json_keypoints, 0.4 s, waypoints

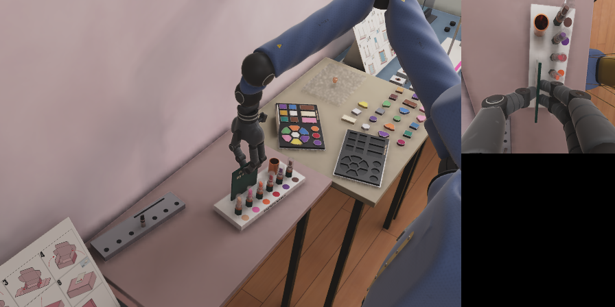R 669 -194 142, -5 1 -100, -98 19 6, 0, tips 0 -12 175, 15 9 177, -15 9 177. Camera 105 819 1211, 39 -64 -66, -83 -56 4
{"arm": {"points": [675.4, -195.6, 261.5, 678.6, -196.1, 141.1, 659.0, -192.4, 142.2], "thumb": [0.0, -12.2, 175.4], "index": [15.2, 9.2, 177.5], "middle": [-15.2, 9.2, 177.4]}}

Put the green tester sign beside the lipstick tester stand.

{"arm": {"points": [678.1, -196.3, 253.5, 681.5, -196.7, 133.1, 661.7, -192.9, 134.2], "thumb": [0.0, 8.5, 164.8], "index": [15.2, -7.1, 170.1], "middle": [-15.2, -5.7, 170.3]}}
